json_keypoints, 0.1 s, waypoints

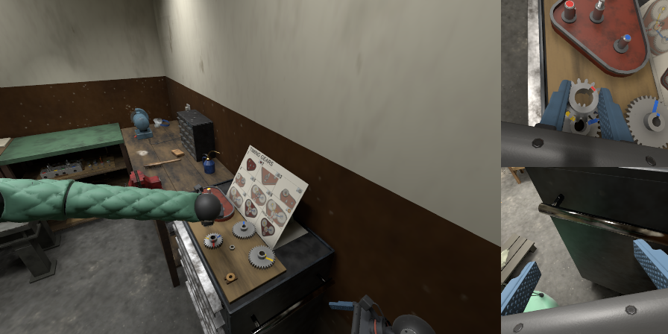R 515 -203 9, 35 74 -57, 92 -40 4, 110. L 819 216 129, 64 21 -74, 31 -95 0, 32. Base. Camera 152 6 730, 87 5 -49, 6 -100 0
{"right": {"points": [472.9, -291.9, 77.5, 455.4, -176.8, 6.3, 574.5, -228.6, 12.1]}, "left": {"points": [742.3, 190.9, 218.0, 827.0, 191.4, 129.1, 810.7, 241.1, 129.3]}, "base": [0.0, 0.0, 0.000]}

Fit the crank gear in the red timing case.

{"right": {"points": [472.1, -292.3, 77.2, 455.7, -177.0, 6.1, 574.3, -229.8, 11.9]}, "left": {"points": [768.1, 216.9, 222.9, 849.1, 223.9, 134.1, 844.8, 243.7, 134.0]}, "base": [0.3, 0.2, 0.000]}
